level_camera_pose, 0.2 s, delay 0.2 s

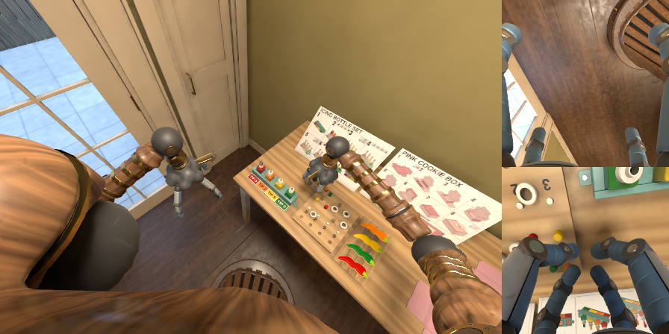R 322 812 448, 0 100 1, 17 -1 99, 28, tips 0 -23 179, 24 0 179, 0 24 179, -23 0 179. L -230 667 342, 0 100 -1, 96 0 -29, 195, tips 0 110 179, 110 0 179, 0 -110 179, -110 0 179. Base. Camera 936, 0 83 56, 100 0 0
R580703362500600501517499599028t500500500i500500500m500500500r500500500 L443667335500600499596500471195t500500500i500500500m500500500r500500500 B500500500

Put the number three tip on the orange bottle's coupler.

R602708351499600500522500598028m500501500 L443667335500600500596500471195
